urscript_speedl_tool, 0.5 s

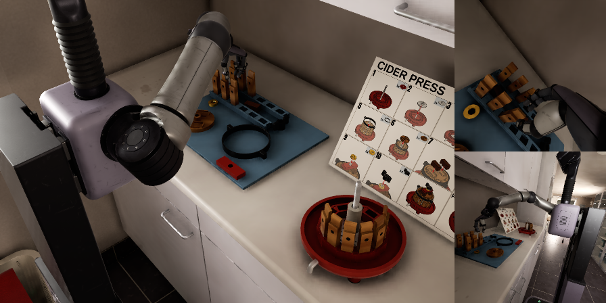R -34 740 1282, -10 99 -7, 77 12 62, 25, tips 12 20 104, 20 58 105, 6 58 106, -8 34 55. Base. Camera 868, -4 63 78, 100 7 0

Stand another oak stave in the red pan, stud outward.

speedl(in_tool([-0.001, 0.007, 0.050, 0.00, 0.00, 0.02]), a=5)
rq_move(177)
set_thumb([0.000, 0.003, 0.000])
set_index([0.000, -0.003, 0.000])
set_middle([0.000, -0.005, -0.001])
set_ring([0.000, 0.000, 0.000])
set_base([0.000, 0.000, 0.000])
